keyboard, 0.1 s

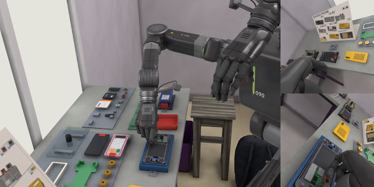R 4 634 887, 5 100 -1, -20 0 -98, 6, tips 18 31 107, 18 61 108, 6 44 64, -10 42 57, -22 41 52. L 198 317 644, 0 100 0, 84 0 55, 96, tips 15 12 123, 21 -106 124, 4 -106 125, -13 -107 122, -28 -104 102. Base. Camera 660, -3 45 89, 100 7 0

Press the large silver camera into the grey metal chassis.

R> r1 x2 middle 0 1 1 ring 0 -1 4 little -1 1 1
